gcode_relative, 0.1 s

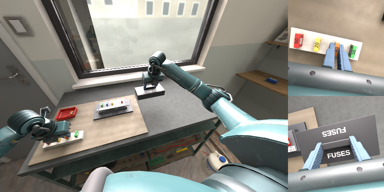R 572 -258 166, 37 -3 -93, -8 -100 0, 59. L 486 233 55, 33 -3 -95, -9 -100 0, 8. Base. Camera 109 -32 505, 72 -29 -62, -37 -93 0

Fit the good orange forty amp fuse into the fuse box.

T1 G91 G1 X0.0 Y0.0 Z0.0 A0.0 B0.0 C0.0 S49.2
T2 G91 G1 X1.7 Y-3.9 Z15.4 A0.0 B0.0 C0.0 S0.0
